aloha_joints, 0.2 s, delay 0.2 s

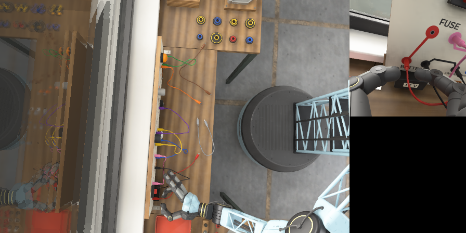R joints -52 89 -16 78 64 -54 73, 834 385 101, 95 -15 -26, -9 -97 21, 24, tips 0 -25 157, 30 125 156, 0 22 160, -30 124 157. Torso joints 805. Base. Camera 792 120 1467, 0 -9 -100, -100 -3 1
[-0.902, 1.550, -0.285, 1.355, 1.118, -0.945, 1.273, 0.16, 0.000, -0.025, 0.157, 0.030, 0.125, 0.156, 0.000, 0.022, 0.160, -0.030, 0.124, 0.157, 0.805, 0.000, 0.000, 0.000]

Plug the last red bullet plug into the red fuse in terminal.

[-0.851, 1.412, -0.219, 1.425, 1.225, -0.718, 1.091, 0.16, 0.000, -0.025, 0.158, 0.030, 0.125, 0.157, 0.000, 0.023, 0.160, -0.030, 0.125, 0.157, 0.805, 0.000, 0.000, 0.000]
